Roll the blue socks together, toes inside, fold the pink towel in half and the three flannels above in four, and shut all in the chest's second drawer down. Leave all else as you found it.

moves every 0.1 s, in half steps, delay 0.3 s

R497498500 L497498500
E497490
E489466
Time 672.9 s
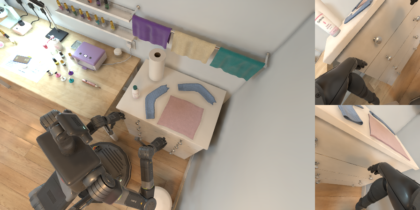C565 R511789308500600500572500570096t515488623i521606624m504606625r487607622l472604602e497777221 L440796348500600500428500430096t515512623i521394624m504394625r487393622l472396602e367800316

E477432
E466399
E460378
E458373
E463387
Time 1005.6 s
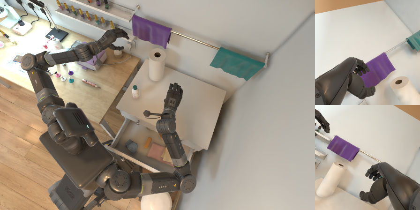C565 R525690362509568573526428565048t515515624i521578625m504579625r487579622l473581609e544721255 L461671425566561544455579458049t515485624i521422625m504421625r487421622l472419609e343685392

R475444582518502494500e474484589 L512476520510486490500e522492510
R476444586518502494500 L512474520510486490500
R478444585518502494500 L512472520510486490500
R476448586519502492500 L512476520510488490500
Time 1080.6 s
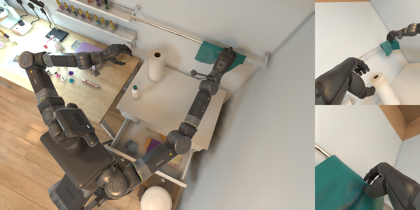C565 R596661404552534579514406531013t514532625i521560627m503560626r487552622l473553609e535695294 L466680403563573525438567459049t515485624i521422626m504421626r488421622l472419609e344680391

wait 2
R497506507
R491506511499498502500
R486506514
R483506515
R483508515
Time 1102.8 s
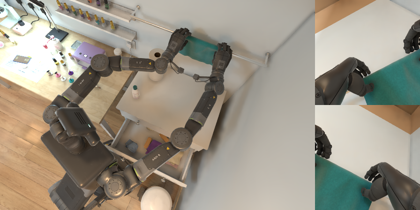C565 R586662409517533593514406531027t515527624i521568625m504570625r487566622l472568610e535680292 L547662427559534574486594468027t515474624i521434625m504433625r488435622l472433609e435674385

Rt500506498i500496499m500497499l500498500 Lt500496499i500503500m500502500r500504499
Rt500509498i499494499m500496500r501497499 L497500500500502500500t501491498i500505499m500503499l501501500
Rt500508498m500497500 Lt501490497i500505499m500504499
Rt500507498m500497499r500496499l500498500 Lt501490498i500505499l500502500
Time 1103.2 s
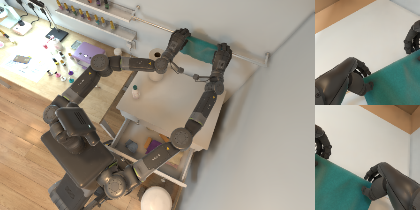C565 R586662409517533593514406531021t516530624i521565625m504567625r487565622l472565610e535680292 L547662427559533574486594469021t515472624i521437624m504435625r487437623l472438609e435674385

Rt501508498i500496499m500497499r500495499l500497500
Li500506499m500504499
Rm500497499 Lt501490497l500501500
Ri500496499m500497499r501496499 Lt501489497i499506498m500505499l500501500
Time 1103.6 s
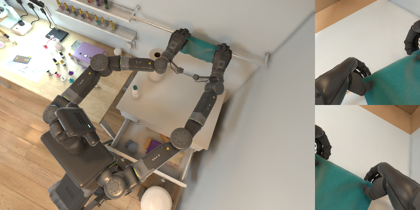C565 R586662409517533593514406531014t515534623i520561625m504565625r487564622l472563610e535680292 L547662427559533573485594469017t515470623i521439625m504436625r487437622l473439609e435674385

R497500500500502500500t500508498 Li499507498l500501500
hold
Rm500497499
Rl500499500 Ll500501500
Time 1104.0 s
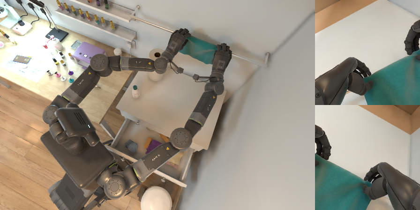C565 R586662409517533593514406531013t516534623i521560624m504564625r487564622l472561610e535680293 L547662427559533573485594469017t515469624i521439625m504437625r487437622l472441609e435674385

Rm500496499
hold
hold
Ri500496499
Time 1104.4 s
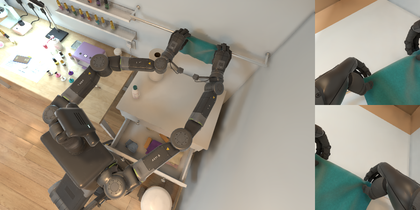C565 R586662409518533593514406531013t516534623i521560624m504564625r488564623l472561610e535680292 L547662427559533573485594469017t515469624i521439625m504437625r487437622l472441609e435674385

Rt500509497
R497500500
hold
hold
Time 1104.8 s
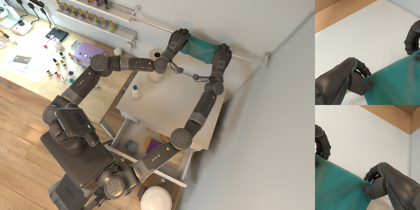C565 R586662409518533593514406531013t516534623i521560624m504563625r488564623l472560610e535680292 L547662427559533573485594469017t515469624i521439625m504437625r487437622l472442609e435674385

hold
hold
hold
hold
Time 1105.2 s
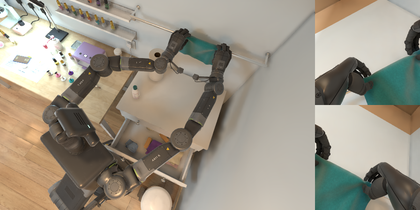C565 R586662409518533593514406531012t516535623i521560624m504563625r488564623l472560610e535680292 L547662427559533573485594469017t515469624i521439625m504437625r487437622l472442609e435674385

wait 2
Rt501511497i500495499m500496499 L500500500500498500500t501486496i500508498m500506498r501504499
Rt501517494i500492497m501494498r500495498 L498500499t502480493i500511496m500507497r501505498
Rt501518494i500491497 Lt502479493i500512496m500507498
R497500497m500493498l501499500 L497500497t502479493m500508498
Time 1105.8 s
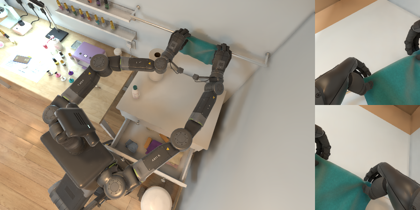C565 R586662409518533593514406531012t516535623i521560624m504563625r488564623l472560610e535680292 L547662427559533573485594469016t515469624i521439625m504437625r487437622l472442609e435674385

Rt501517494 Li499511496
R497500500i499493498l500499500 L497500500t502480493i499510496m500508497r500503499l501501500
R497502503t501515494i499492498m500494499l500498500 Li499509497l500502500
R497502500t501515494 L496502505l500502500
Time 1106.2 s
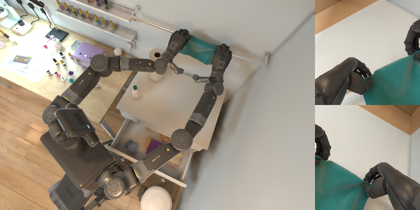C565 R586661408518533593514406531005t516539622i521557624m504561624r487562621l472559610e535680292 L547661426559533574485594469009t515465623i522443624m504440625r488440621l472442609e436674385

R497502500t501516494i499491497 L496500505i499510497
R497500500m501493498l500499500 L497500503m501505498l500501500
R496500499t502517493l500498500 L496500502t502485494
Ri500490496 Li499511496m501506499
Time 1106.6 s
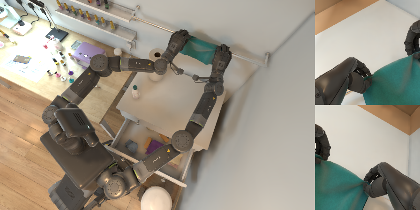C565 R585661408518533593514406531004t516540623i521557624m504561625r488560621l473557610e536680291 L547661425559533574485594469003t516461622i521443624m504442624r488441621l472444609e435674385

R496500499 L494498501l500501500
R497500497m500493498 Lt502484494e501494498
R495500496 L494498501
R495498496 L496498499i500512496m500506498l501501500
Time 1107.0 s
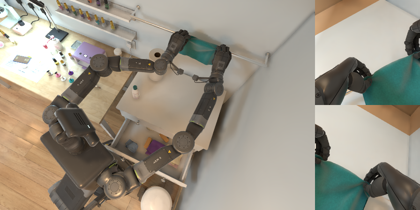C565 R585661407518533593514406531003t516540623i521557624m504559625r488559621l472556610e537680289 L547661425559533574486594469003t516461622i521444625m505443625r488441621l472445609e435674385

R495498496 L494498498t502484494
R495496496 Li499513496l500501500
R494496495i499489497 L494496498t501483493m500506497l500501500
Lt502482493i499513495m500507497l500501500
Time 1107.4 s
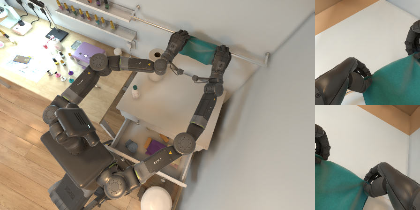C565 R585661407518533593514406531002t516540623i521557624m504558625r488559621l472555610e538680288 L546661425559533574486594469002t516461623i521444625m505443625r488442621l472446609e435673385

R494496495t502517493m500495498l500499500 L495496496l500501500
R495496493t502518493i500489496m500495498 L494496495l500501500
R493496492l500499500 L495496493i499513495l500501500
R495496493t502519492m500495498l500499500 L495494493
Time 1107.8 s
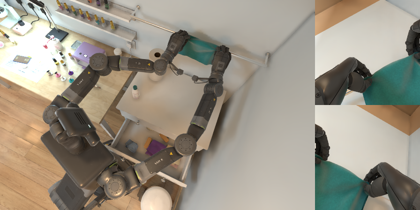C565 R585661406518533593514406531001t516540623i520556625m504557624r488559621l472555610e538681287 L546661424559533574486594469002t516461623i521444625m504444625r488442621l472447609e434673386

R494496495i499488495 L495494493t501481492
R494496495
R492494494m501495498 L494496495
hold
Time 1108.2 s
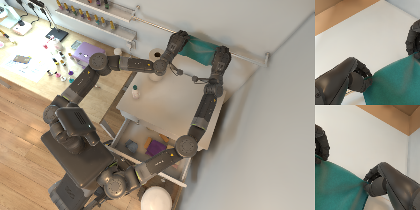C565 R585661405518533593514406531001t516540623i521556625m504556624r488559621l472554610e539681285 L546660423559533574486594469002t516461623i522444625m504445625r488442621l472448609e434672386

R494496495 L495496496
hold
L496498499
hold
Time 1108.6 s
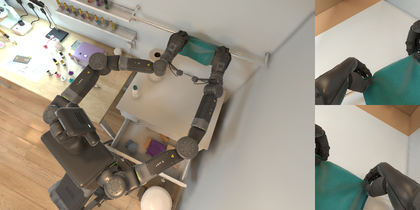C565 R584660405518533593514406531000t516540623i520556625m504555624r488559621l472554610e540681284 L545660423559533574486594469002t516461623i522444626m504445625r488442621l472448609e434672386

hold
hold
hold
hold
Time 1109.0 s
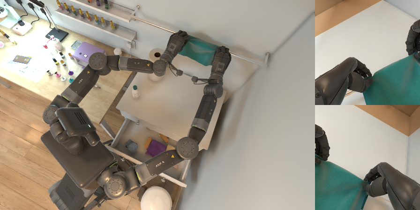C565 R584660405518533593514406531000t516540623i520556625m504555624r488559621l472554610e540681284 L545660422559533574486594469002t516461623i522444626m504445625r488442621l472448609e434672386

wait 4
R493492492497500500500 L493492492
R491484482496500502500 L488486483496500502500
R485474470493500502500 L481476472493500502500
R480472461492498504500 L475470464492500504500e486474501
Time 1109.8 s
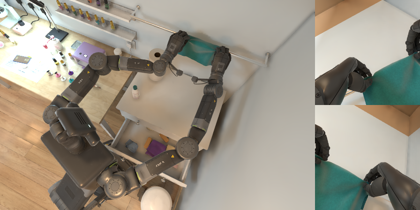C565 R584660405518533593514406531000t516540623i520556625m504555624r488559621l472554610e540681284 L545660422559533574486594469002t516461623i522444626m504445625r488442621l472448609e434672386

R476470450488498506500 L471468453488502506500
R473472442484498507500 L467470445487502507500
R469472434479498506500 L465474438482500509500e484466495
R469478431478498508500l500499500 L462478436480500512500
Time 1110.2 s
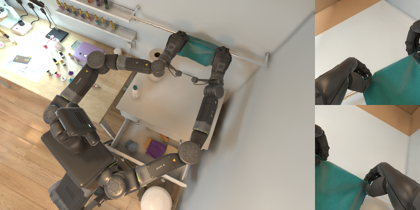C565 R582657400517537591516408535000t516540623i520556625m504555624r488559621l472554610e542677277 L543657418558537572484593465002t516461623i522444625m504445625r488442621l472448609e432669386

R469482431475500508500 L462480436477500512500
R470488435475500508500 L465486438477500512500i498513495
R472500439475500508500 L468500444477500512500
R474516443474500510500 L470516448479500514500m500506498e498484493
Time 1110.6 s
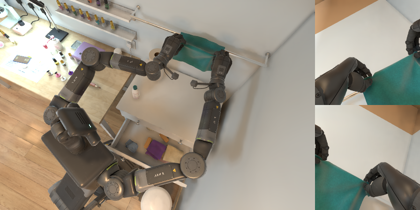C565 R577652388514548586519413546000t516540623i520556625m504555624r488559621l472553610e542662262 L537653406556548567479587456002t516461623i522444625m504445625r488442621l472448609e428662386

R479528450475502508500e453436472 L474530456480500512500i499514495
R481534456478502505500e474464471 L475536461483500512500l500501500
R485544462479500506500e494492472 L478544467481500511500t502480492
R486548466479500506500e500500474 L481546469481498511500m501506497
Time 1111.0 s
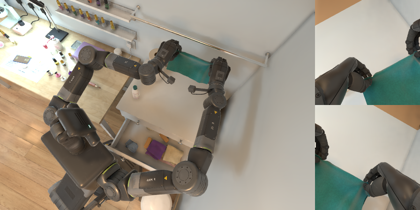C565 R571653376510562578524423559000t516540623i520556625m505555624r488559621l472553610e533643252 L531653394552562559472577443001t515461623i521444625m504446625r488442621l472448609e428659384

R487554469477500507500e502504478 L481554472480498512500t502479492l500501500
R486556473478500505500e504506485 L483558476481498513500i500514494
R488556477478500505500e508508491 L484558482481500513500
R491564480478500505500e509512495 L485562483481500511500
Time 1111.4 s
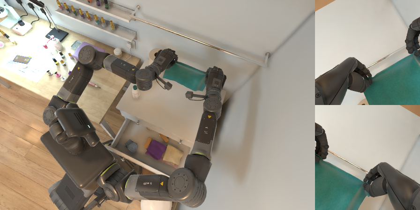C565 R568662368507572568528433568000t516540623i520556625m505555624r488559621l472553610e530639246 L527662386547572550466568435001t515462623i520445626m504446625r488442621l472449609e428659384

R491564482478500505500e511512499 L489566486481500511500
R493572484479500506500e513516503 L489572488483500512500
R494570488481500505500e513516506 L489572491483500512500t501479491
R496574489481498505500e514518514 L491576492483500512500
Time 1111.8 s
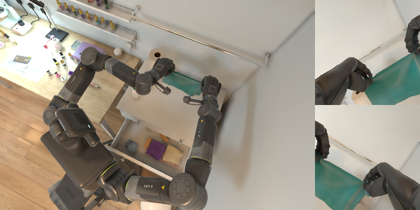C565 R565673362504582558530444577000t516540623i520556625m505554624r488559621l472553610e531640243 L525674381541582541461556427001t517461624i523445626m505446625r488442621l472450609e429663385

R498572493481498505500e516520518 L493574497484500510500
R500572497481498505500 L496574499484500510500
R501574498481498505500 L496574502485500509500
R502572501485498503500 L496576505488500508500
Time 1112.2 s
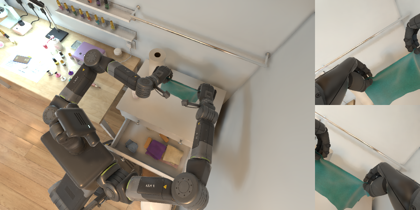C565 R564688359500589546532456584000t516540623i520556625m505554624r488559621l472553610e533643244 L523688378535589531457544421001t517462624i523445626m505446625r488442621l472450609e430669387

R502574501487498503500 L495576506489500507500i497514495
R502574504489498501500 L498574506489500507500
R502572504489498501500 L499574507491500505500e499536507
R503564505489498501500 L498568509492500507500m500506498
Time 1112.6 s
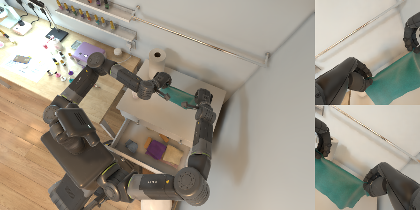C565 R564703358496593536533467589000t516540623i520556625m505554624r488559621l472553610e535646248 L523703377529593522454534418001t517462624i523445626m505447625r488442621l472450609e431677389

R503556505492500501500 L497558510493500505500
R502542504493500499500 L498542509495500503500i498515494l500501500
R502532504 L497534507496500502500t501478491m500506497
R500516503 L498520506i499515494
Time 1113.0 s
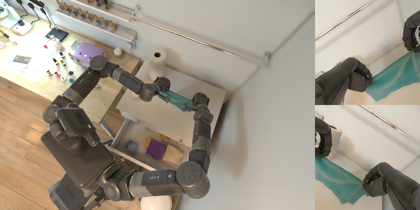C565 R564717359494596529532474591000t516540623i520556625m505554623r488559621l472553610e538650253 L524717378525595516453526416001t516462624i521445626m505447625r488442621l472450609e431684390

R502506501498500499500 L496508505
L496500505
hold
hold
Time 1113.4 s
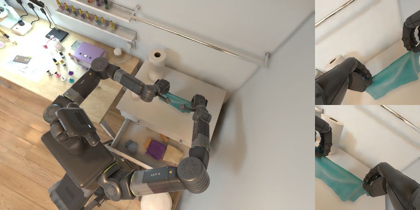C565 R564724360494596526532477592000t516540623i520556625m505554623r488559621l472553610e539653256 L524724378524596512452523415001t516462624i521445626m504448625r488442621l472451609e431688391

hold
hold
hold
hold
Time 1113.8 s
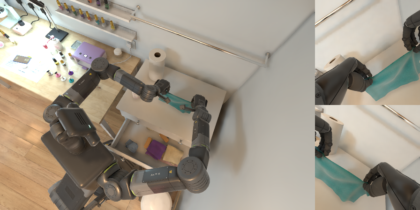C565 R565724360493596526533478592000t516540623i520556625m505554623r488559621l472553610e539653256 L524724379524596512452523415001t517462624i522445626m504448625r488442621l472451609e431688391

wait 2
R498502499500498500500 L495504503
R497508500500496500500 L496510502
R497518497500494500500 L494520501502498501500
R497524497500492503500 L496526499
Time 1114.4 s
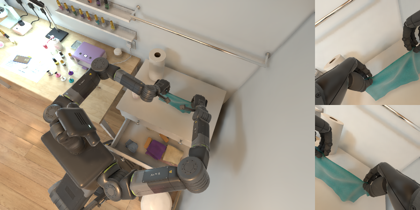C565 R564724360493596526533478592000t516540623i520556625m505554623r488559621l472553610e539653256 L524724379524596512452523415001t517462624i522445626m504448625r488442621l472451609e431688391

R497532495502488504500 L494532495500496500500
R496534492502488504500 L493536492e505514497
R493536487502490504500 L492536488500498500500
R491532482500492503500 L490536484
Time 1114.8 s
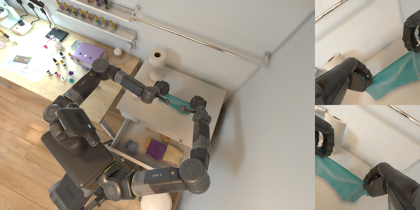C565 R564728359491596526529478593000t516540623i520556625m505554623r488559621l472553610e541657255 L523728378523596513452523415001t517462624i522445626m504448625r488442621l472451609e431690391

R489532478500494503500 L486536479
R488530477502494501500 L486532476500498500500
R487530474502496501500 L485530475
R487528472500496503500e510532469 L483530471
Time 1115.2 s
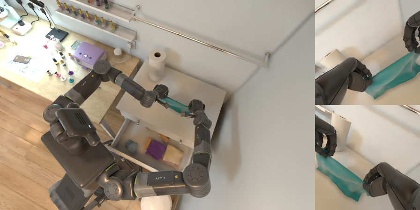C565 R563735356486596526524478595000t516540623i520556625m505554623r488559621l472553610e545665252 L522736375523597513453522414001t516462624i522445626m504448625r488442621l472451609e432693390

R485528467500496503500 L483530471
R485528467500494503500 L481530469500498500500
R485526470 L483530471e506514492
R485528470497496503500 L483528471499500502500
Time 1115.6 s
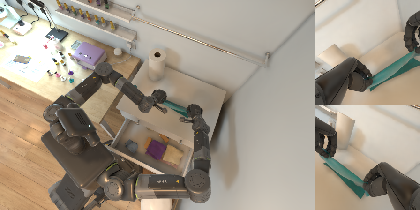C565 R560742351484595526522478595000t516540623i520556625m505554623r488559621l472553610e547670247 L520742370523597513454522414001t516462624i522445626m504448625r488442621l472451609e433697390

R486528473496498502500 L485528475496500502500
R486530473493498502500 L483532473495500503500
R487528474492498501500 L486530473492500504500
R489526473492500501500 L486528473492500504500
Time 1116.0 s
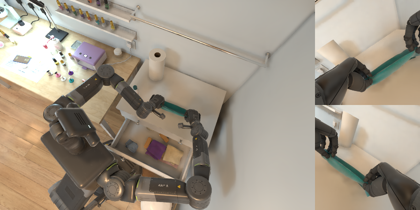C565 R557747345481595526521478595000t516540623i520556625m505554623r488559621l472553610e548674241 L517747364522597513455522414001t516462624i522446626m504448625r488442621l472451609e435700388

R487528472492500501500 L486528473492500504500
R486526473492500501500 L483528473493500505500
R488522477492498501500 L486526476495500503500
R491518480492498501500 L488520480495500503500e504510495
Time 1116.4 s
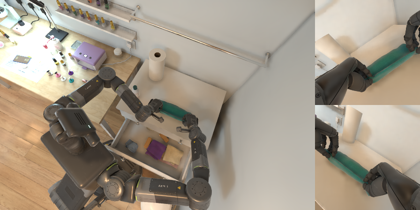C565 R555753340480596521521483596000t516540623i520556625m505554623r488559621l472553610e548675239 L515753359520598508454516413001t516462624i522446626m504448625r488442621l472451609e435704387

R494514485 L491514485e503506497
R494510488 L492510491496500502500e503504497
R497504495498500499500 L494506495
hold
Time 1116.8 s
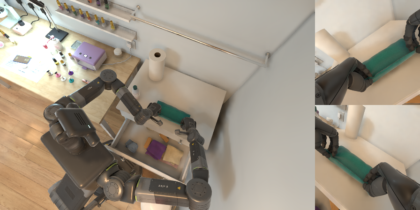C565 R553758335478596516520489597000t516540623i520556625m505554623r488559621l472553610e548674239 L512758354517598504454512412001t516462624i522446626m504448625r488442621l472451609e436707386

R500498500
hold
hold
hold
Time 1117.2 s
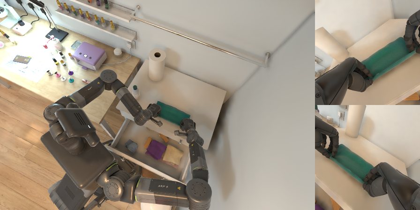C565 R552759334478596515521489597000t516540623i520556625m505554623r488559621l472553610e547674238 L512759353517599503454510412001t516462624i522446626m504448625r488442621l472451609e436708385

R498498499t501517493i500490496m500498500l500501500 L497500497t501479492i498513495m500505498l500499500
R497498497t500508497i500495498m500501501l500504500 L495500496t500488496i499507497m500501499l500496500
R495498496t499495500i500505500m499508502r500504501l500510500 L495500493t499502499i499495499m500492500r500496501l500487501
R497498495t499495501i500503500m499506502r500501501l500505499 L495500493t499501500i500498499m500496500r500501501l500493500
R495498493t498488501i500508500m499511501r500506501l499509500 L495500491t499507500i499493499m500491500r500496501l501490500
R493498492t499494501i500504501m500504501r500502500l500505500 L495500491t499506501i500495500m500496501r500499500l501495500
R492498491t500492500i500507500m500507500r500506500l500509500 L493498489t499509500i500491500m500492500r500493500l500491500
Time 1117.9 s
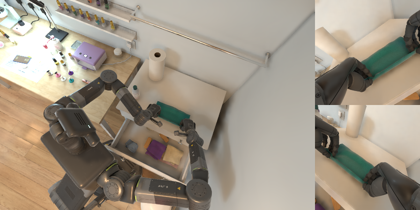C565 R552759333478596515521489597003t516539623i521558625m504556624r488560621l472557610e547673238 L512759352516599503454510412003t516462624i521444626m504445625r488441621l472446609e437708385

R492498491t500498500i500502500m500502500r500502500l501504500 L493498489t500503500i500497500m500498500r500497500l500496500
R492496491t500493500i500506500m500506500r500507500l500507500 L493496489t500506500i500494500m500493500r500493500l500493500
R493494489t500491500i500509500m500509500r500509500l500509500 L493496489t500510500i500491500m500490500r500490500l500489500
R493494489r500508500 L492494491i500491500m500490500r500490500
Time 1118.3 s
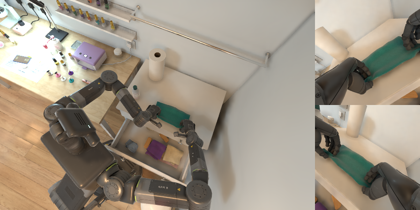C565 R551759332478596515521489597021t515529624i521565626m504565625r488565622l472566609e547673237 L511760351516599503454510412019t515470624i521436625m504437625r488437622l473435609e437708385

R493492489500498500500t500499500i500501500m500501500r500501500l501500500 L493492489t500501500i500500501m500499500r500499500l500499500
R492488491t500497500i500503500m500503500r500503500l500503500 L493488492t500503500i500498500m500498500r500497500l500498500
R493480492500496500500i500502500m500502500r500502500l500502500 L495482493i500498500
R494470495500494500500t500494500i500506500m500506500r500506500l500506500 L495472493t500507500i500493500m500494500r500493500l500494500
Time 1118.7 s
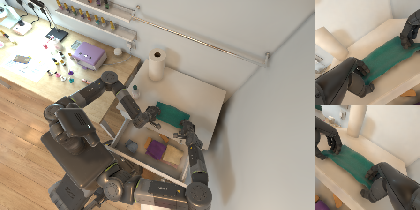C565 R550759330478596515520489597039t515520624i521574625m504574625r488574622l472576609e547672235 L510759349516599503454510412038t515479624i521427625m504426625r488426622l472424610e438709384

R495462496500492500500t500498500i500502500m500502500r500502500l500502500 L497462495t500502500i500498500m500498500r500499500l500498500
R497452497500492500500t500495500i500505500m500504500r500505500l500505500 L495452496t501505500i500495500m500495500r500495500l500495500e507472501
R497446497500494500500i500503500r500503500 L495446496e506466502
R496444499500496500500 L497444497e506466502
